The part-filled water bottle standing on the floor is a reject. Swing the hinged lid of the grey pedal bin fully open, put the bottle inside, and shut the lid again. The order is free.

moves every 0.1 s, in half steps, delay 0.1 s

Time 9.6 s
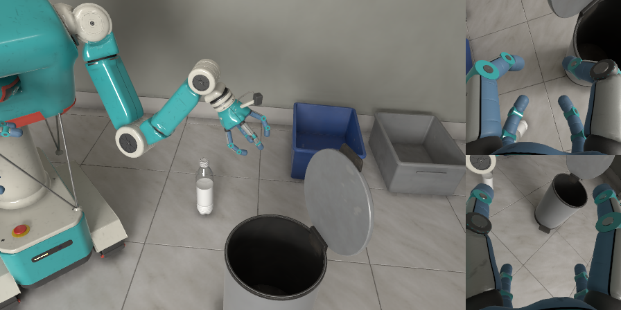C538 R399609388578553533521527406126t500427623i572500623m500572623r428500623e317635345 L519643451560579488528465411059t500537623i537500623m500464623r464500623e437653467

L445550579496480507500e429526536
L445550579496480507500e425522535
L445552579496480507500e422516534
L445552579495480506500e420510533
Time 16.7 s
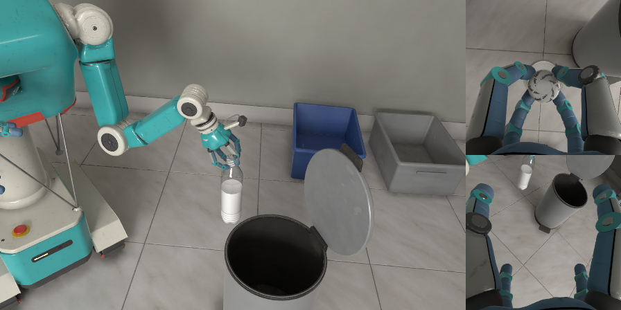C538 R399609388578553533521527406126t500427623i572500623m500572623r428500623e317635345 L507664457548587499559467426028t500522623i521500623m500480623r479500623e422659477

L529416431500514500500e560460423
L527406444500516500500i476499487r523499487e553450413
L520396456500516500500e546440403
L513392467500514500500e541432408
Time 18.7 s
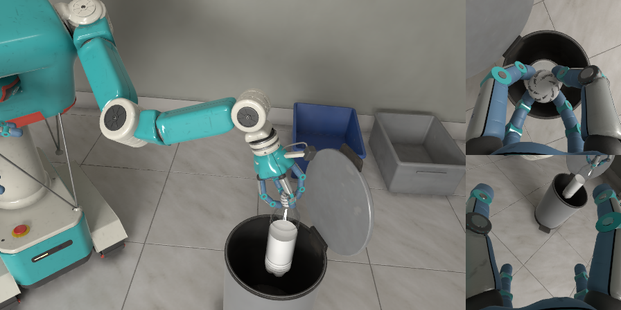C538 R399609388578553533521527406126t500427623i572500623m500572623r428500623e317634345 L535643395541589478521468408028t500522623i521500623m500480623r479500623e446614426

L498602501500500500500
L498602501i476499487r523499487
L499604502i476499487r523499487
L501604502i476499487r523499487
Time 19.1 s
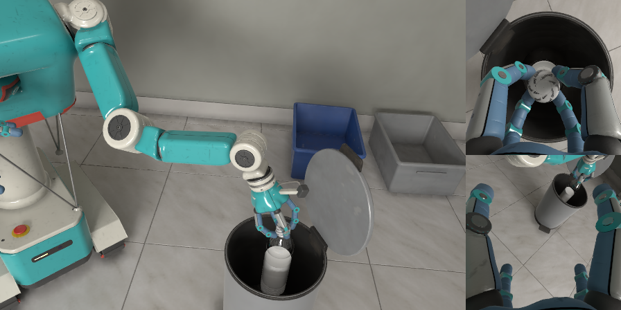C538 R399609388578553533521527406126t500427623i572500623m500572623r428500623e317634345 L535667395540589479522468408028t500522623i521500623m500480623r479500623e445623431

L498602501500502500500i477499487r523499487
L499600502i476499487r523499487
L501584502i476499487m499525486r523499487
L500564500i477499488r524499487
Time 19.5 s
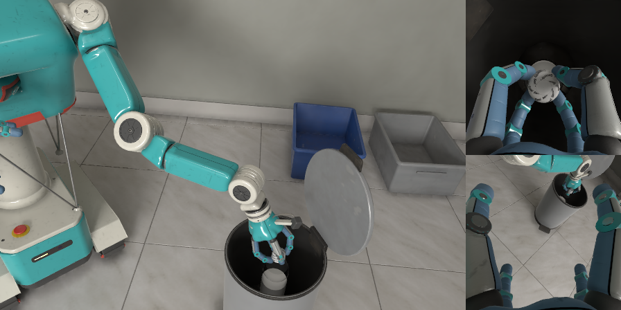C538 R399609388578553533521527406126t500427623i572500623m500572623r428500623e317634345 L535691395540589479521469408028t500522623i521500623m500480623r479500623e449628437

L500544500500500500500i477499488r524499487
L500532500i477499488m499525486r524499487
L500524500i476499487m499525486r523499487
L500518500i476499488r523499487
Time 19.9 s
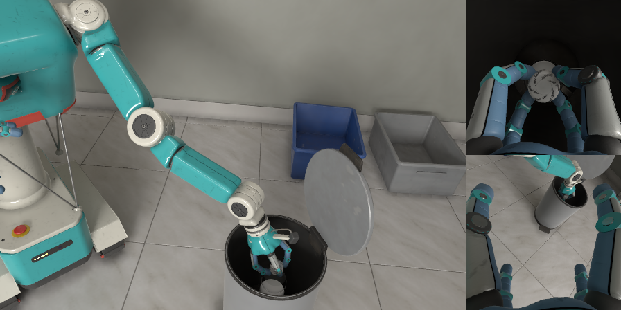C538 R399609388578553533521527406126t500427623i572500623m500572623r428500623e317634345 L535701395539589479522469408028t500522623i521500623m500480623r479500623e455627441

L501510502i477499488m499525486r524499487
L500498500i477498488r524499487
Li476498487m499525486r523498487
Li476498487m499525486r523498487
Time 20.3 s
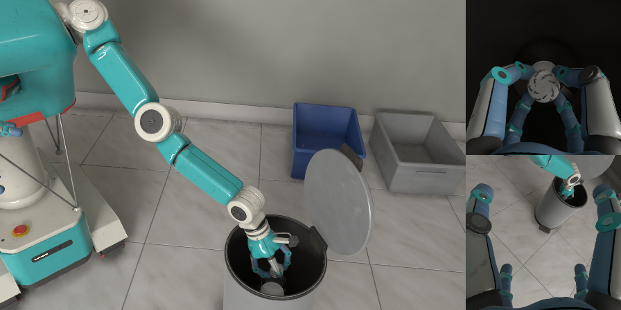C538 R399609388578553533521527406126t500427623i572500623m500572623r428500623e317634345 L535703395539589479522469408028t500522623i521500623m500480623r479500623e460625443

Li476498487m499525486r523498487
L500498500t500487494i482499491m499519491r518499491
Lt500496499i493500498m500507498r506500498
L498496501t500501500i501500500m500499500r499500500
Lt500502500i502500500m500498500r498500500
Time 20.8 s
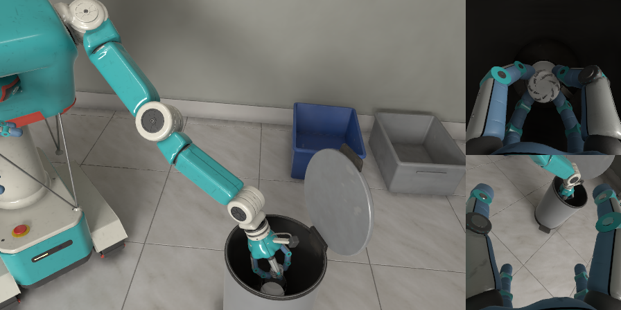C538 R399609388578553533521527406126t500427623i572500623m500572623r428500623e317634345 L535703395540589479522468408029t500522623i522500623m500480623r479500623e460624444

Lt500503500i503500500m500497500r497500500
Lt500504500i503500500m500496500r496500500
Lt500511500i511500500m500487500r488500500
Lt500511500i512500500m500484499r488500500
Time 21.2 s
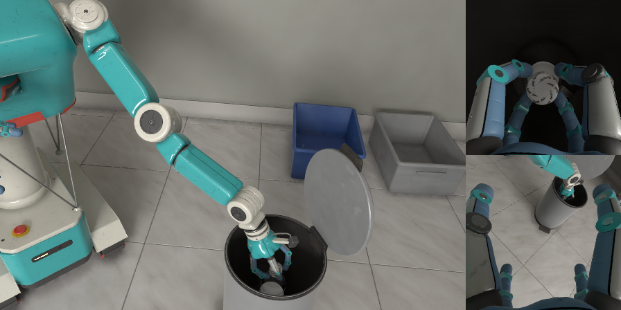C538 R399609388578553533521527406126t500427623i572500623m500572623r428500623e317634345 L535704395539589479522469408038t500527623i526500623m500475624r475500623e460625443

Lm500487499
Lm500494500r495500500
Lm500499500
Lm500501500
hold
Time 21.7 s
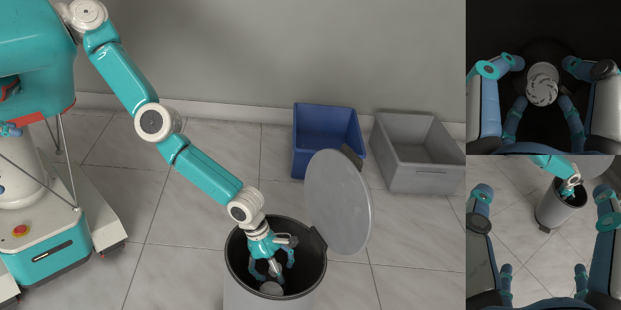C538 R399609388578553533521527406126t500427623i572500623m500572623r428500623e317634345 L535703395539589479522468408060t500537623i537500623m500463623r464500623e460625443

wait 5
L498492501
L495476504
L490456507
L488436510
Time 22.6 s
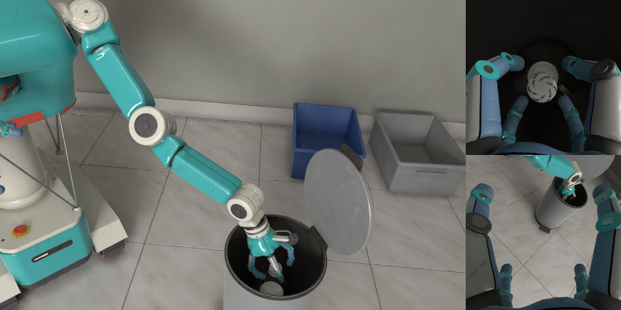C538 R399609388578553533521527406126t500427623i572500623m500572623r428500623e317634345 L535701395539589479521468408060t500537623i537500623m500463623r464500623e456627442

L490420509499502498500
L500404508500506492500
L512394507502510487500
L520390504502512485500
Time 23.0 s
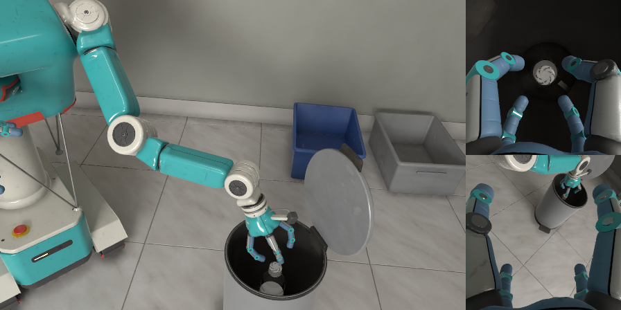C538 R399609388578553533521527406126t500427623i572500623m500572623r428500623e317634345 L534683397542588477517468407060t500537623i537500623m500463623r464500623e445630437

L524388503502512485500e498480480
L525386505501512483500e502476480
L525388505501512483500e508476485
L525388505504512484500e515476487
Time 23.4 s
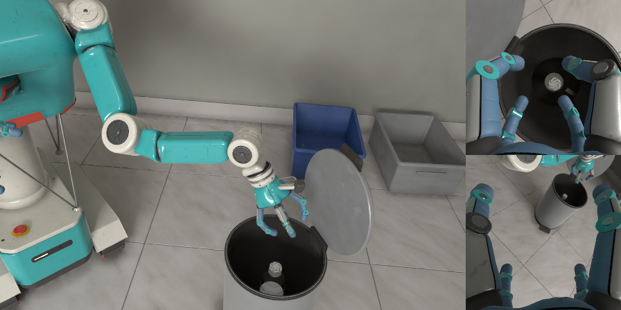C538 R399608388578553533521527406126t500427623i572500623m500572623r428500623e317634345 L539660398550583474504467406060t500537623i537500623m500463623r464500623e443627433

L525390505504512484500
L524388503503510482500
L524386503503510482500
L524388503503512482500
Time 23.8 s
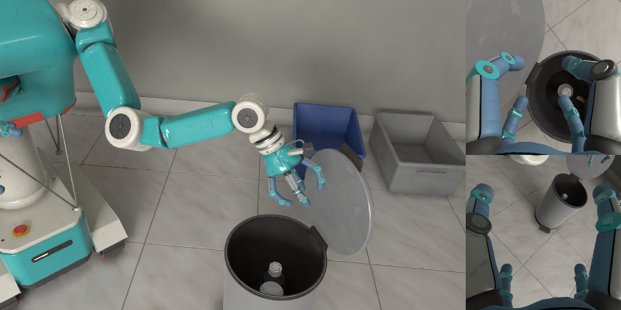C538 R399608388578553533521527406126t500427623i572500623m500572623r428500623e317635345 L545636398558576471492470405060t500537623i537500623m500463623r464500623e447621430

L525392505504512484500
L536400510504510484500
L551412516505510482500
L565442522504508484500
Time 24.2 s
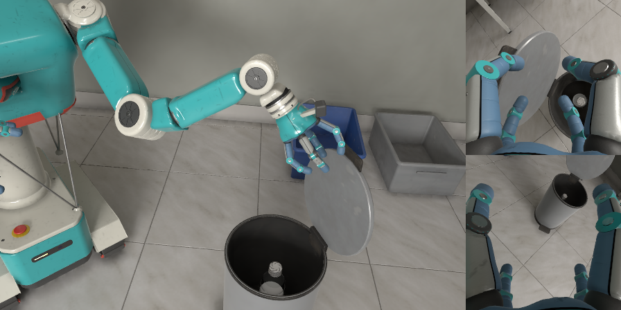C538 R399608388578553533521527406126t500427623i572500623m500572623r428500623e317635345 L552614400564570468481475405060t500537623i537500623m500463623r464500623e454612429

L575472525502506487500
L564506525502504491500
L545528518501504496500
L526536511501502498500
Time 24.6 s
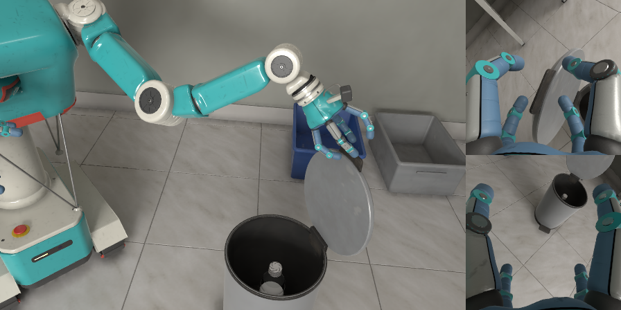C538 R399609388578553533521527406126t500427623i572500623m500572623r428500623e317635345 L566610404568565467475478406060t500537623i537500623m500463623r464500623e464606434

L515532508
L505518503
hold
hold
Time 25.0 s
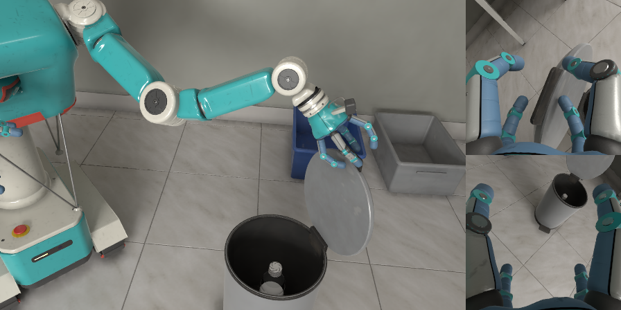C538 R399609388578553533521527406126t500427623i572500623m500572623r428500623e317635345 L569616405569565467474479406060t500537623i537500623m500463623r464500623e466608437

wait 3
L497496503
hold
L498496501
hold
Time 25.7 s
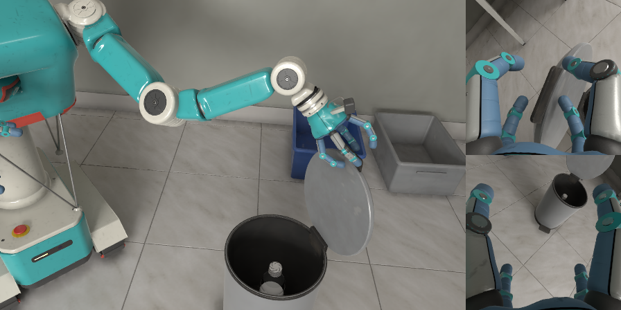C538 R399609388578553533521527406126t500427623i572500623m500572623r428500623e317635345 L569616406569565467474479406060t500537623i537500623m500463623r464500623e466608437

hold
L489494497498504494500
L475492495497508490500
L459494489496512487500
L443494484495514485500
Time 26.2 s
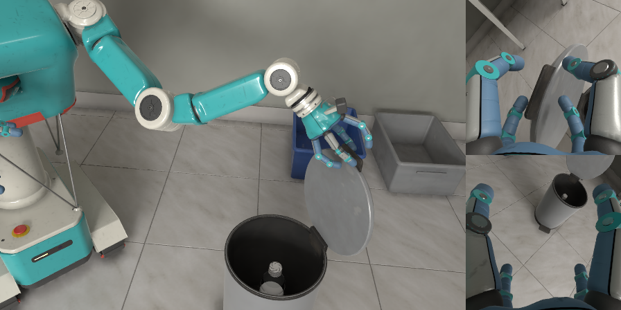C538 R399609388578553533521527406126t500427623i572500623m500572623r428500623e317635345 L566615404570561463470479407060t500537623i537500623m500463623r464500623e464611436

L422500476498518480500
L407504470499524477500
L400514467503526474500m500501500
L398522468505528475500
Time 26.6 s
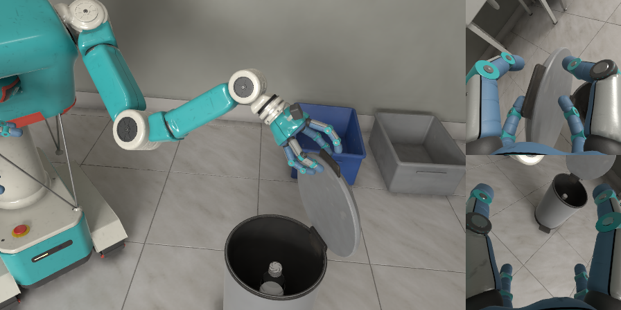C538 R399609388578553533521527406126t500427623i572500623m500572623r428500623e317635345 L548616399572549452453484413061t500537623i537500623m500462623r464500623e450624434

L401532469510528476500
L407540470512526478500
L409552469514526477500
L416558471516524478500e435554549
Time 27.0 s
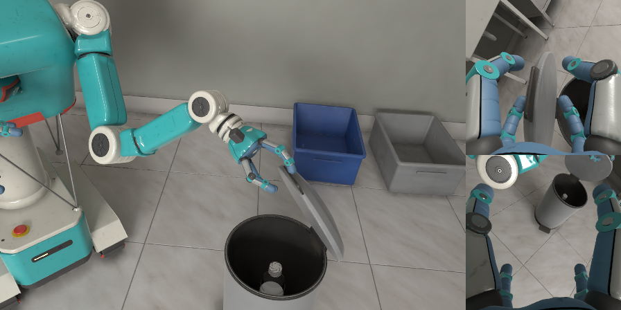C538 R399609388578553533521527406126t500427623i572500623m500572623r428500623e317635345 L527624391570541441435501424060t500537623i537500623m500463623r464500623e432638438

L421568474521522479500e448552562
L430574475523522480500e462548568
L437582477526520482500e470542566
L444588481528518481500e470532553
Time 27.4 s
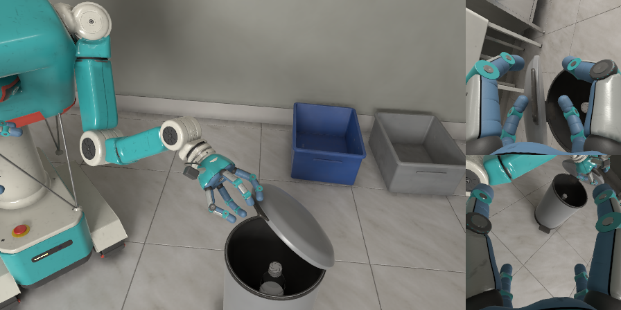C538 R399609388578553533521527406126t500427623i572500623m500572623r428500623e317634345 L511640386566540436425523438060t500537623i537500623m500463623r464500623e420649450

L453590483530514481500e471522542
L460594485530512482500e486518544
L469588488529510485500e494514535
L479578492525506486500e493508519
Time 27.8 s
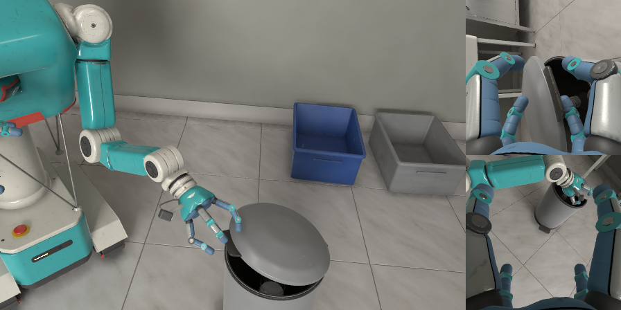C538 R399608388578553533521527406126t500427623i572500623m500572623r428500623e317634345 L501661382565546439424546453060t500537623i537500623m500463623r463500623e414655461

L488556493520504490500
L493542496515502493500
L496534499511500495500
L496532499511500495500
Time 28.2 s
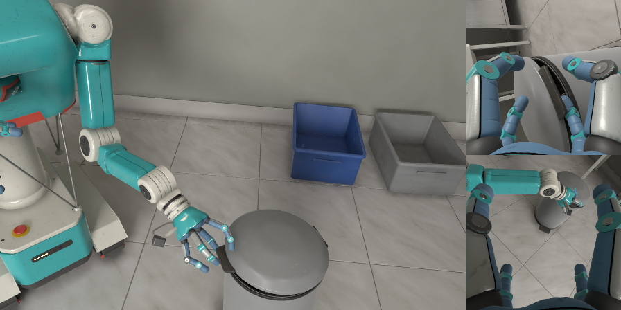C538 R399608388578553533521527406126t500427623i572500623m500572623r428500623e317634345 L499674381567549444427557462060t500537623i537500623m500463623r463500623e413656463

L498528499511500495500
L498524499509500495500
L498514501506500498500
hold
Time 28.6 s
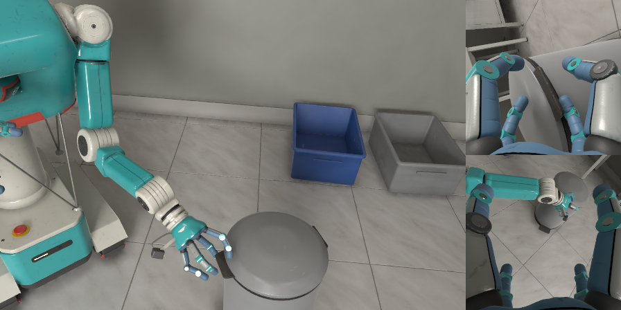C538 R399608388578553533521527406126t500427623i572500623m500572623r428500623e317634345 L498680381569550448429562467060t500537623i537500623m500463623r463500623e412655462

hold
hold
L500496500e508502506
Le517506514
Le523506520
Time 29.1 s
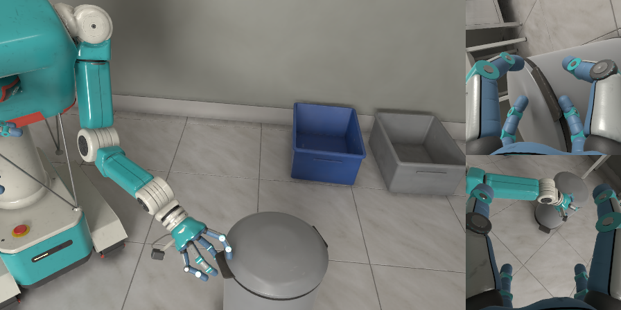C538 R399608388578553533521527406126t500427623i572500623m500572623r428500623e317634345 L498681381568551448429562467060t500537623i537500623m500463623r463500623e413656463

L490498503t500507500i507500500m500493500r493500500e514506519
L475496508t500516500i516500500m500484500r485500500
L458488513t500519500i519500500m500481500r481500500
L438472517e458508525
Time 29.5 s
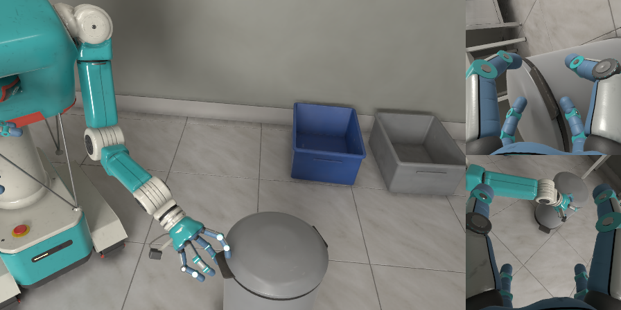C538 R399609388578553533521527406126t500427623i572500623m500572623r428500623e317635345 L496681382568551448429562467072t500543624i543500624m500457623r458500623e414657466

L429460520e468510541
L425450521e485512548
L435450520e494510542
L450460515e488504522
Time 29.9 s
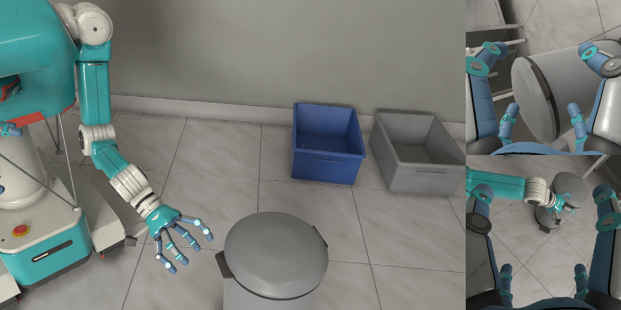C538 R399608388578553533521527406126t500427623i572500623m500572623r428500623e317634345 L481674386568551448429562467099t500557623i556500624m500444623r444500623e408659474

L469474507e484500509
L486488502
hold
hold
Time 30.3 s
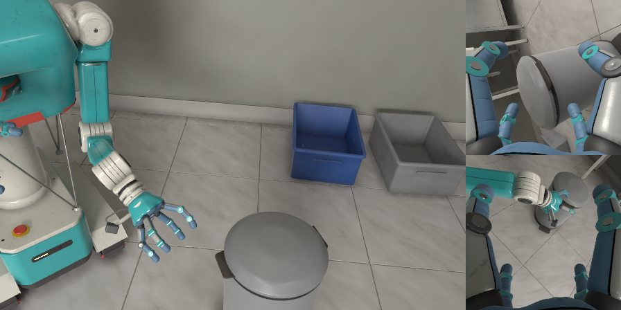C538 R399608388578553533521527406126t500427623i572500623m500572623r428500623e317634345 L474668387568551448429562467100t500557623i556500624m500444623r444500623e405659477

hold
hold
hold
hold
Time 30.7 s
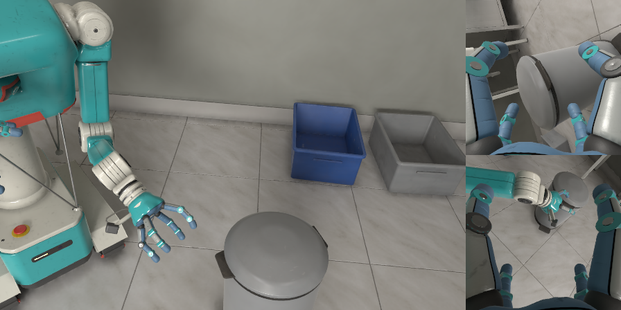C538 R399609388578553533521527406126t500427623i572500623m500572623r428500623e317634345 L474668387568551448429562468100t500557623i556500624m500444623r444500623e405659477

hold
hold
hold
hold
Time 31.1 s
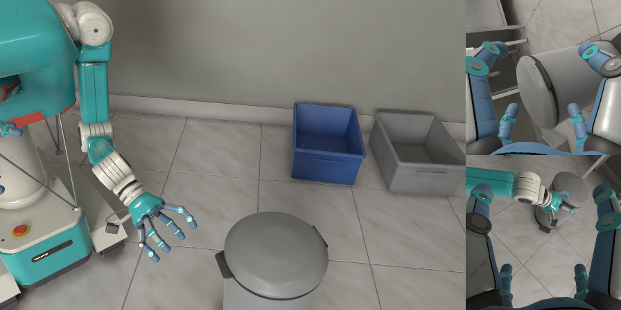C538 R399609388578553533521527406126t500427623i572500623m500572623r428500623e317634345 L474668387568551448429562468100t500557623i556500624m500444623r444500623e405659477

done
